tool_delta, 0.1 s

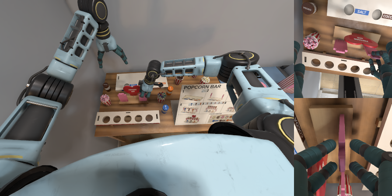R -23 559 334, -26 97 -1, 4 0 -100, 17, tips 19 -17 131, 19 17 131, -19 17 131, -19 -17 131. L -179 368 418, 0 100 0, 97 0 22, 112, tips 19 66 131, 19 -66 131, -19 -66 131, -19 66 131. Base. Head -13 62. Camera 686, 0 88 47, 100 0 0

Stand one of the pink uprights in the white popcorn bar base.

R502500507500500500501t500500500i500500500m500500500r500500500 L500500500500500500500
